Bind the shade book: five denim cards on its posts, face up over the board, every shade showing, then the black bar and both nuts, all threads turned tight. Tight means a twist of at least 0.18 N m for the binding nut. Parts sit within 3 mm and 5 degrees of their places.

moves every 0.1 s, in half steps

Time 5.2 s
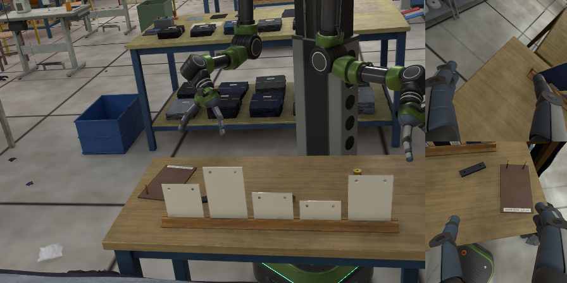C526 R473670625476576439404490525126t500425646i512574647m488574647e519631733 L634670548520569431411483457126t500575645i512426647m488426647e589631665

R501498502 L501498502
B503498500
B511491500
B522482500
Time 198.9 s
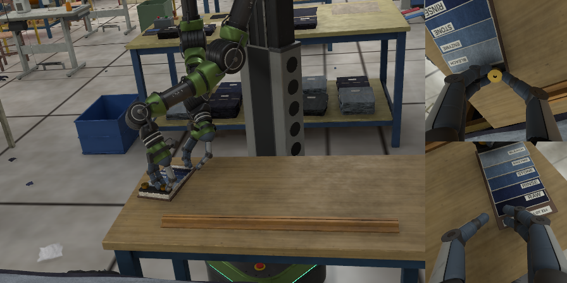C526 R463696612464576446417499555024t500479645i512520647m488520647e467621732 L442692574498600504567505426015t500517645i512484646m488485646e501610629

L500496500496654500500
L500496500496654502500
L500496500496650502500
L500498500495644503500
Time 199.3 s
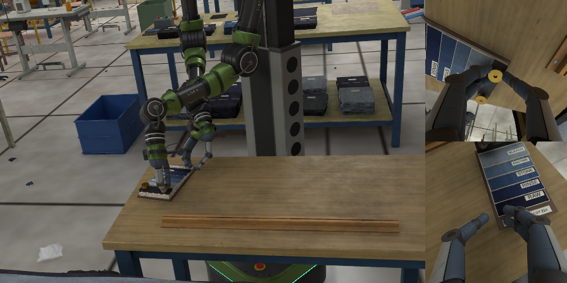C526 R463696612464576446417499555024t500479645i512520647m488520647e467621732 L442692574501600505492505401015t500517645i512485646m488485645e513616636

L497496499495616503500
L499496498496574504500
hold
hold
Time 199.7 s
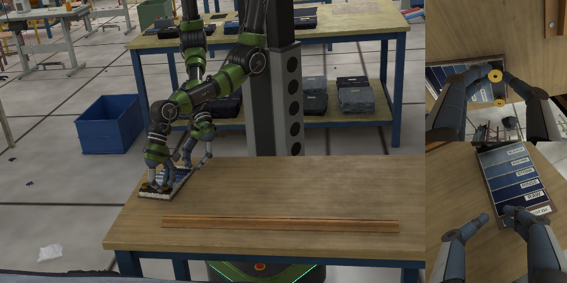C526 R463696612464576446417499555024t500479645i512520647m488520647e467621732 L442692574502600503445503417015t500517645i512485646m488485645e518617638

Lt500492497i500505498m500504499
Lt500494498i500504498m500503499
L500496500498500501500
Lt500497499i500502499m500502499
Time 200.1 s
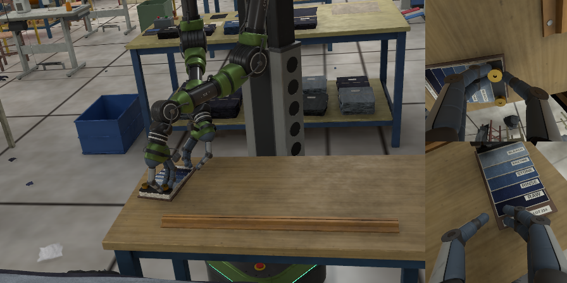C526 R463696612464576446417499555024t500479645i512520647m488520647e467621732 L442692573501600502444502417016t500517645i512484646m488484646e518618638

Lt500501500i500501500m500501500
Lt500502500i500499500m500499500
L501496502500496500500t500503500i500498500m500498500
L501498502500470500500t500504500i500496500m500496500
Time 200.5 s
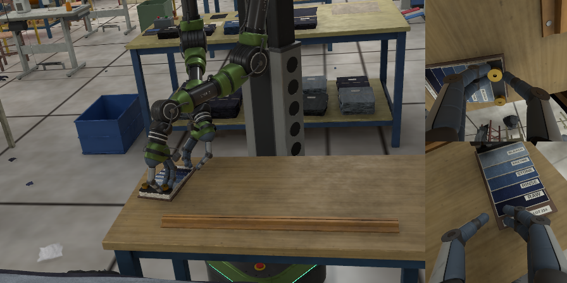C526 R463696612464576446417499555024t500479645i512520647m488520647e467621732 L442691573501600502444502417020t500519645i512482647m488483646e519618638

L503498501500432500500
L503500501500394500500i500496500
L502498499500370500500t500502500m500498500
Rm500505501 L502498499498356501500m500498500
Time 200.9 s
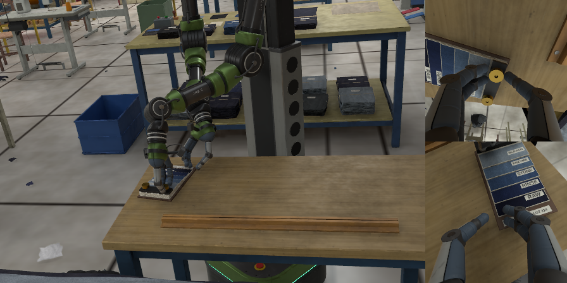C526 R463696612464576446417499555024t500479645i512520647m488520647e467621732 L443691574500600504495504400027t500523645i512478647m488479646e514616637

L501496497498350501500m500498500
L502496499497348499500i500499500
L502496499497348499500t500501500
L503496501497348499500m500499500
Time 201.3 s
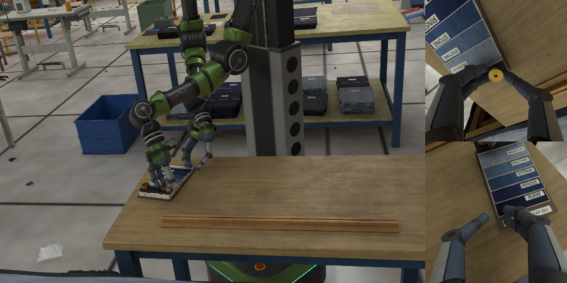C526 R463696612464576446417500555025t500479645i512520647m488520646e467621732 L442691574497600502569504427029t500524645i512477647m488478646e503611631

L504498503499348498500
Rm500504503 L504496503499350498500
L504496503501350497500
L504496503501350497500
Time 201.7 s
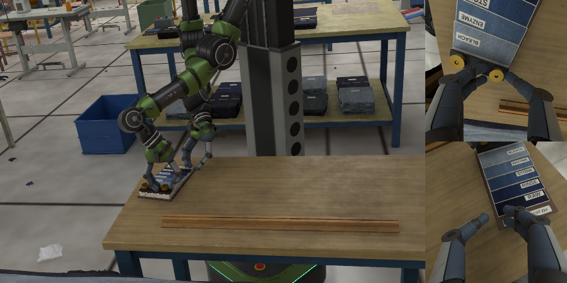C526 R463696612464576446417500555024t500479645i512520647m488520646e467621732 L442691574496600499600504500030t500524645i512477647m488477646e493603622

L504496503502348499500
L504498503502348499500
L504498503502348499500
Rm500505502 L502498504502350499500
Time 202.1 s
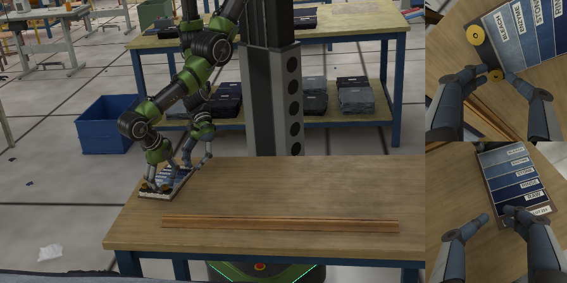C526 R463696612464576446417499555024t500479645i512520647m488520647e467621732 L442691574497600497568504573030t500524645i512477647m488477646e491597614

L500498504502350499500
L500498504501348502500
L500498504501348502500
L499498503501348502500
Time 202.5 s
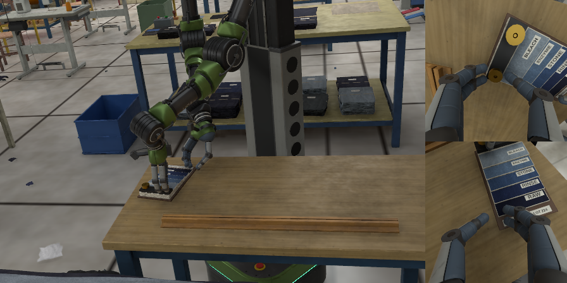C526 R463696612464576446417499555024t500479645i512520647m488520647e467621732 L442691574500600496494504600030t500524645i512477647m488477646e499603615

L499498503501348502500
L499498503501348502500
L499498503502348504500
L499498503502348504500
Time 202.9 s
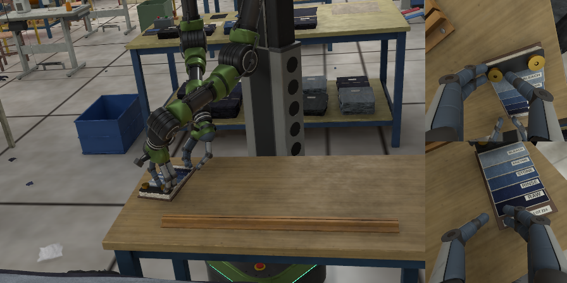C526 R463696612464576446417499555025t500479645i512520647m488520647e467621732 L442691574503600497423504564030t500524645i512477647m488477646e510611623

L499498503501348502500
L498498501499350503500
L500498500499354503500
L497498499497372504500
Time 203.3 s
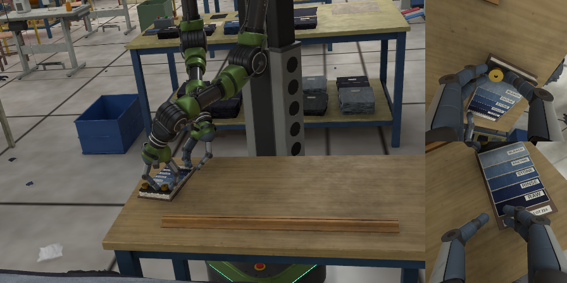C526 R463696612464576446417499555025t500479645i512520647m488520647e467621732 L442691574504600501401504489030t500524645i512477647m488477646e518616633

L496498500498412505500
L496498500497452504500
hold
hold
